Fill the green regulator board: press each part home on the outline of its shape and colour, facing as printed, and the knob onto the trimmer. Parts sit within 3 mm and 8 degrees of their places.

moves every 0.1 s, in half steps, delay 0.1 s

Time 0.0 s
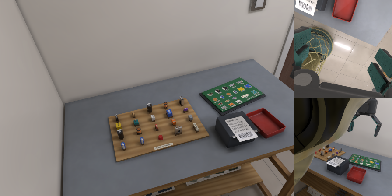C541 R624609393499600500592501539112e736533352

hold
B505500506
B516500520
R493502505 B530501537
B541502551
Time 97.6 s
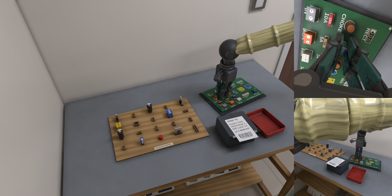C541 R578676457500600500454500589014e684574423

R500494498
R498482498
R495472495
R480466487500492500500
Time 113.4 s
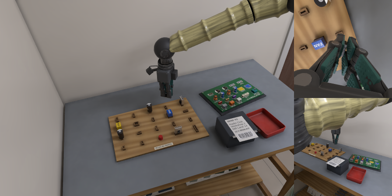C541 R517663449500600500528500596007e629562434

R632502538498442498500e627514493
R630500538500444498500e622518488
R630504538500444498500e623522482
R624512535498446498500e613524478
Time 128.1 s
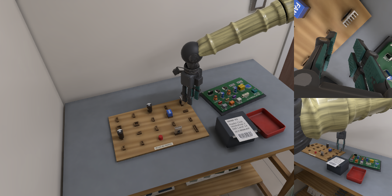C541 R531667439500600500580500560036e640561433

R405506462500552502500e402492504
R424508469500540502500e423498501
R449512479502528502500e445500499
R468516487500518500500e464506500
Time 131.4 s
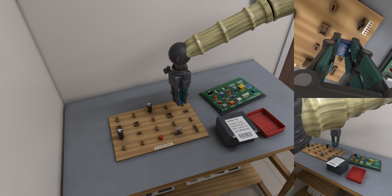C541 R530663439499600500584501555020e645560432

R618500548500442498500e619524481
R618500548500442498500e613526476
R620500548500442498500e610528472
R620500548500442498500e607530467
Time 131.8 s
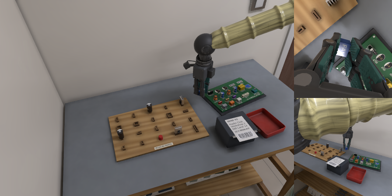C541 R556662450499600500552501585020e671566427

R620500548500442498500e604532462
R618500548500442498500e598536460
R616500548500442498500e592536457
R617502550500442498500e584536455
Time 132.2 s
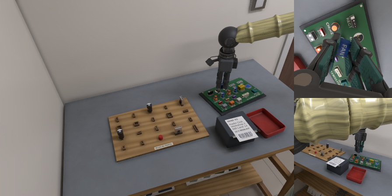C541 R582662461499600500510500599020e693574418

R616506548500444498500e576538456
R608512544500448498500
R591524537500456498500
R568534528500466498500
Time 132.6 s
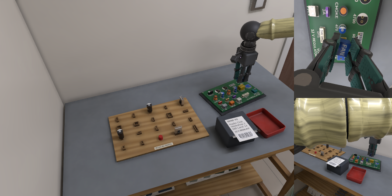C541 R606665471499600500470500595020e708581409

R540534517500478498500
R519532507500490498500
R506522503502496498500
R500514500
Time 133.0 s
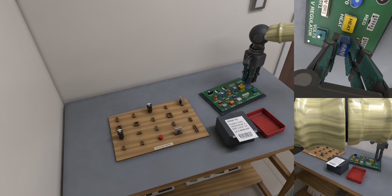C541 R614672475500600499457501590020e709583408

R498506498
hold
hold
hold
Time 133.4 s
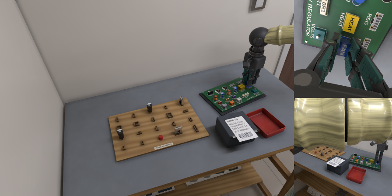C541 R614674474500600500456500590020e709583408

R500502500
R498506500
R498510500
R498514498
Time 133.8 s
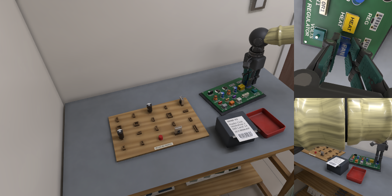C541 R614675475500600500457500590020e709583409

R498518498
R500522498
R500520498
hold
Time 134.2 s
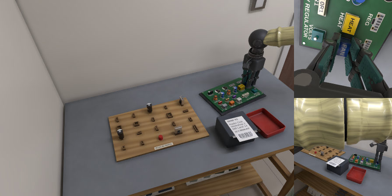C541 R614677475500600501457499590020e709583409

hold
R498506500498500500504
R498500500498500500510
R498500500500500500508
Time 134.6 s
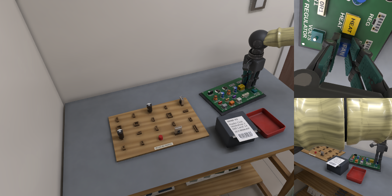C541 R614677475500600500456500590024e708583409

R498494498
R499482496
R497470495
R480464485500502500500
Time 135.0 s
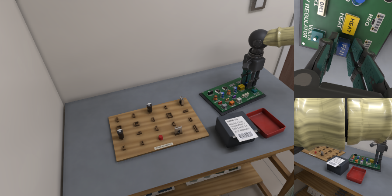C541 R614674474500600500456500590028e709583408

R458462471e491494507
R429470450500504498500
R406482432500506498500
R393490423500506500500
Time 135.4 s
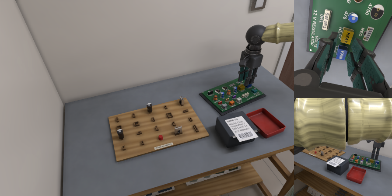C541 R603668466500600500459500591028e704579412

R393496421e441472537
R391498421500504500500e428470541
R395498424500506502500e422470540
R395500424498506502500e418470539
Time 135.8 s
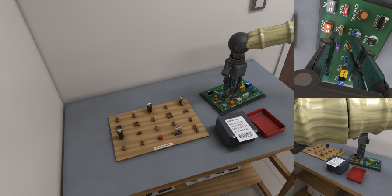C541 R580667449501600501462499593028e688572421

R395500424498506502500e406472539
R395500424500506502500e401472536
R391498421500506502497e397474534
R393498423500504502497e390478530
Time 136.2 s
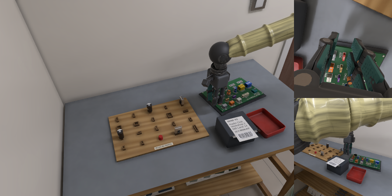C541 R558667432500600500467500594028e666566429

R395500424500504502500e384482525
R395500424500506502500e381484521
R401502427500506502500e386484514
R413502437500504502500e399492510
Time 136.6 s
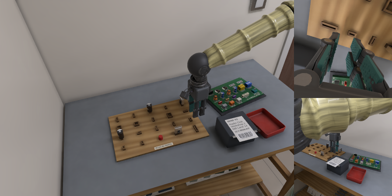C541 R535667416500600501470500596025e641561433

R429504450
R449504465498502502500
R467508476
R482508487500502502500
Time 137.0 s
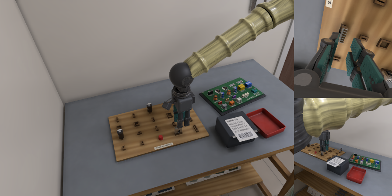C541 R522668406501600500472500596025e626560433

R491510494
hold
hold
R500500498
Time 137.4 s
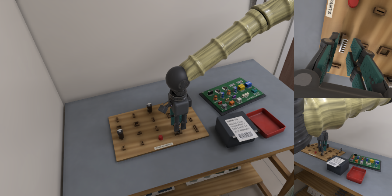C541 R520670404500600500473500596025e625561433

R500500498
R500502500
R500510500e500512502
R500518500500498500500
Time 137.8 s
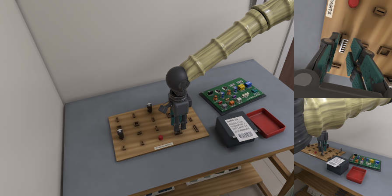C541 R520670404500600500473500596025e625562434

R500520500
R500514498500500500475
R500508498
hold
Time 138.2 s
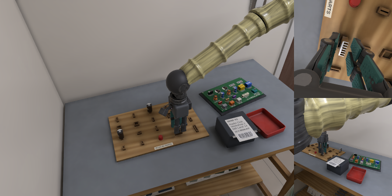C541 R520674404500600500472500596019e624564434

hold
R498496500
R498486500
R502472502
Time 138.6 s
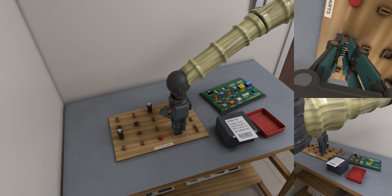C541 R520674404500600500472500596010e624563434

R514452512500498500500e531482495
R528440525e554482495
R554448552500496498500e580486493
R577466574500496498500e601498490
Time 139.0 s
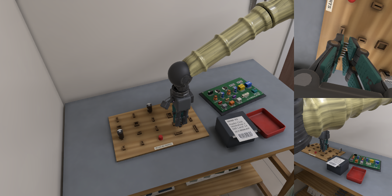C541 R524663409499600500471500596010e636559433

R587484583500496500500e609510488
R589496586500494500500e602518486
R589500586500494498500e598520484
R587500583500494498500e592522481
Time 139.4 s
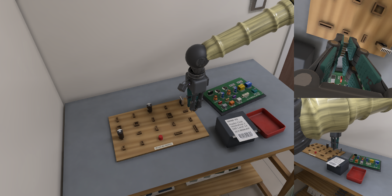C541 R543660427499600500467500594010e659562430

R589500586500494498500e589524478
R591500586500494498500e579522477
R589500586502496498500e573522476
R587500585502496498500e569524475
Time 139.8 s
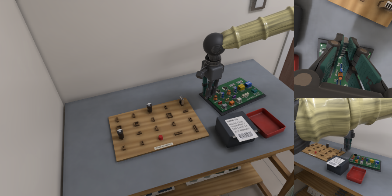C541 R563660446499600499463500593010e678568425

R589500586500494498500e565522474
R589502586500494498500e555520477
R586506583502494498500e546520479
R581514576502494498500e539524482
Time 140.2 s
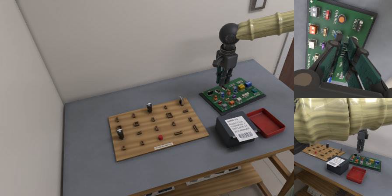C541 R582661465500600499459500591010e690573420

R567524562
R549532547
R528534529502498498500
R512530514
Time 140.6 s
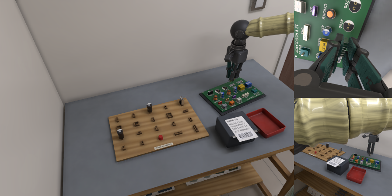C541 R595666478500600500457500590010e694576418

R503522505
R500514500500500500500
R498506498
R498502498
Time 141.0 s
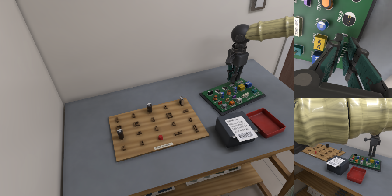C541 R596671479500600500457500590010e693577419

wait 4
R498498498
hold
hold
R498498500
hold
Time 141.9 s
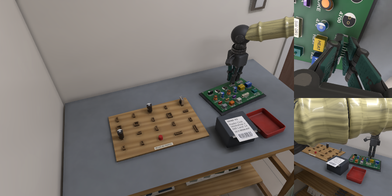C541 R596671479500600500457500590010e693577419

hold
R500502498
R500504498
R500510500
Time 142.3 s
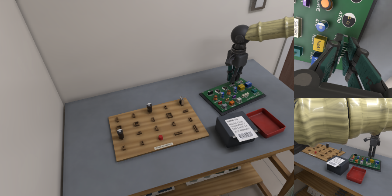C541 R596672479500600500457500590010e693577419

R498514500
R498516500
R500520500
hold
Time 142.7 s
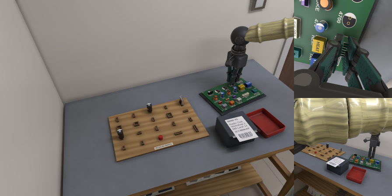C541 R596673479500600500456500590010e692577419

R500516500
hold
hold
R498502500500500500504
R498498500500500500511
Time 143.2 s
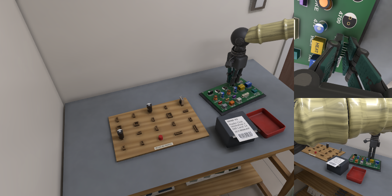C541 R596674479500600500456500590010e692577419

R498496500
hold
hold
R498496498
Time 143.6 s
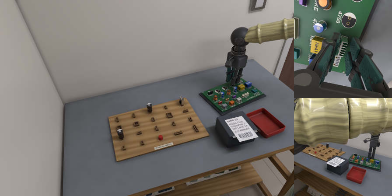C541 R596674479500600500456500590021e692577419

R500486500
R496476497500502500500e505498497
R483472491500512500500e498500502
R464472484500526500500e485490508
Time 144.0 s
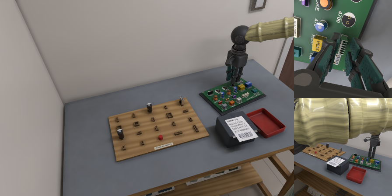C541 R595671479500600500458500591021e693577419

R437482475500544500500e463480518
R416488466500560500500e445476525
R403494460502570500500e432474529
R400496457502574500503e424472530
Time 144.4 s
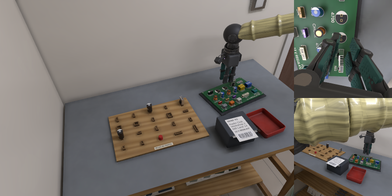C541 R581667473500600500494500600021e682572424

R398498457500574500500e420476529
R397498459500574500500e418478527
R397500459500574500500e415478524
R400498457500574502500e411480522
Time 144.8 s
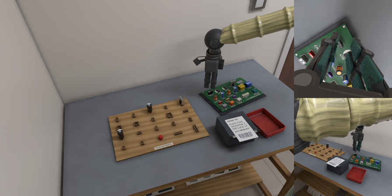C541 R559667463501600500548500588024e663567430

R402500457502574502500e412480518
R405502460502570500500e413482514
R418502466500560502500
R436504473500548502500
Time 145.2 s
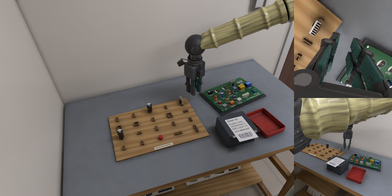C541 R538667454501600500586499551024e644563433

R455504480500536502500
R468504485500524500500
R481506493500514500500
R490508496e495510503
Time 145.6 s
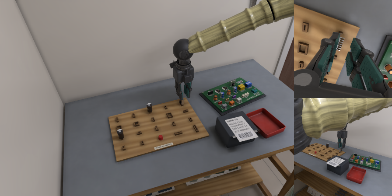C541 R528668450501600500596499529024e636561433

R498506500
R502502500
hold
hold
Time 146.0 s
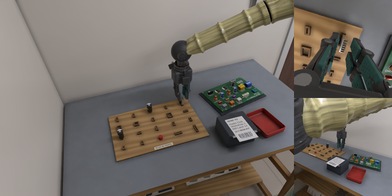C541 R528670450500600500596500527024e636562434

R500510498
R500520498
R500522498500498500500
R500514500500498500476
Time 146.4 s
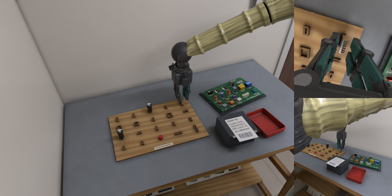C541 R528672450500600500596500528024e635564434

R500506498
hold
hold
R498498500
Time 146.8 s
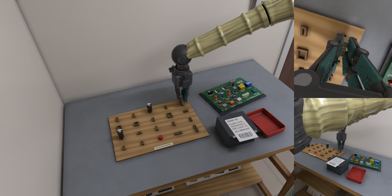C541 R528674450500600500596500528010e635564434

R498486500
R502468500502498500500
R521448508500488500500e538482492
R546438518500472500500e562488490
